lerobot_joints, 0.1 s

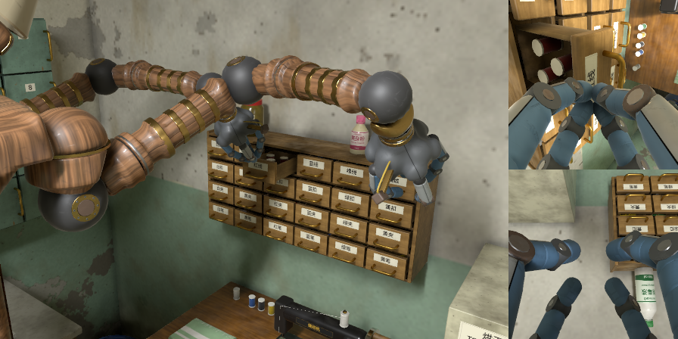R joints 12 116 84 102 105 108 26, 520 -757 810, 71 1 -71, 50 71 50, 44, tips 0 -32 179, 32 0 179, 0 32 179, -32 0 179. L joints 0 112 -91 93 -107 89 -42, 703 -219 733, 62 0 -78, -55 -71 -44, 3, tips 0 10 180, 13 0 181, 0 -13 180, -13 0 181. Torso joints 575. Camera -389 -1023 1125, 77 56 -31, 59 -81 1
{"right_j1.pos": 12.5, "right_j2.pos": 116.2, "right_j3.pos": 84.0, "right_j4.pos": 102.1, "right_j5.pos": 105.3, "right_j6.pos": 108.3, "right_j7.pos": 26.0, "right_grip.pos": 22, "right_thumb_x.pos": 0.0, "right_thumb_y.pos": -31.6, "right_thumb_z.pos": 178.7, "right_index_x.pos": 31.7, "right_index_y.pos": -0.2, "right_index_z.pos": 178.6, "right_middle_x.pos": 0.3, "right_middle_y.pos": 31.9, "right_middle_z.pos": 179.2, "right_ring_x.pos": -32.0, "right_ring_y.pos": -0.3, "right_ring_z.pos": 179.2, "left_j1.pos": 0.1, "left_j2.pos": 111.8, "left_j3.pos": -91.4, "left_j4.pos": 92.7, "left_j5.pos": -107.1, "left_j6.pos": 89.2, "left_j7.pos": -41.7, "left_grip.pos": 2, "left_thumb_x.pos": 0.0, "left_thumb_y.pos": 10.1, "left_thumb_z.pos": 180.3, "left_index_x.pos": 13.1, "left_index_y.pos": -0.2, "left_index_z.pos": 180.7, "left_middle_x.pos": -0.3, "left_middle_y.pos": -12.6, "left_middle_z.pos": 180.2, "left_ring_x.pos": -12.7, "left_ring_y.pos": -0.5, "left_ring_z.pos": 180.6, "t1.pos": 575.3}

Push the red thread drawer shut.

{"right_j1.pos": 12.4, "right_j2.pos": 116.2, "right_j3.pos": 84.0, "right_j4.pos": 102.1, "right_j5.pos": 105.4, "right_j6.pos": 108.2, "right_j7.pos": 26.0, "right_grip.pos": 23, "right_thumb_x.pos": 0.0, "right_thumb_y.pos": -31.6, "right_thumb_z.pos": 178.5, "right_index_x.pos": 31.4, "right_index_y.pos": -0.2, "right_index_z.pos": 178.3, "right_middle_x.pos": 0.3, "right_middle_y.pos": 32.6, "right_middle_z.pos": 178.6, "right_ring_x.pos": -32.7, "right_ring_y.pos": -0.3, "right_ring_z.pos": 178.6, "left_j1.pos": -0.3, "left_j2.pos": 110.8, "left_j3.pos": -95.4, "left_j4.pos": 96.6, "left_j5.pos": -113.8, "left_j6.pos": 88.0, "left_j7.pos": -36.4, "left_grip.pos": 0, "left_thumb_x.pos": 0.0, "left_thumb_y.pos": 6.1, "left_thumb_z.pos": 178.3, "left_index_x.pos": 7.1, "left_index_y.pos": -0.2, "left_index_z.pos": 177.7, "left_middle_x.pos": -0.3, "left_middle_y.pos": -7.3, "left_middle_z.pos": 178.6, "left_ring_x.pos": -7.7, "left_ring_y.pos": -0.5, "left_ring_z.pos": 177.6, "t1.pos": 575.9}
